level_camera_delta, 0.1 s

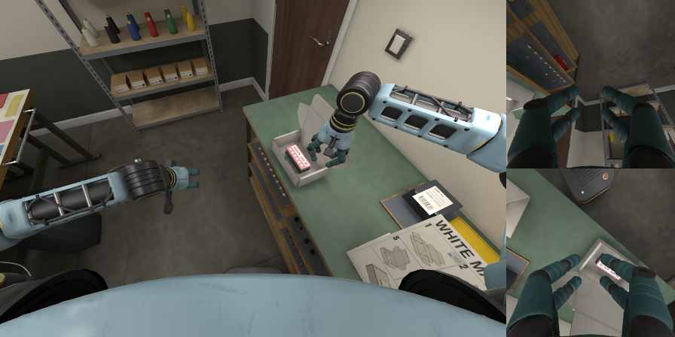R 215 465 333, 0 100 0, -87 0 49, 27, tips 18 -22 131, 19 22 131, -19 22 131, -19 -22 131. L -218 526 293, 2 86 50, -100 0 4, 30, tips 18 23 131, 19 -23 131, -19 -23 131, -19 23 131. Base. Head 0 58. Camera 1573, 0 85 53, 100 0 0

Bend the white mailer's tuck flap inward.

R498500501500500500501t500500500i500500500m500500500r500500500 L498500501500500500499t500500500i500500500m500500500r500500500 B515522464 E500500
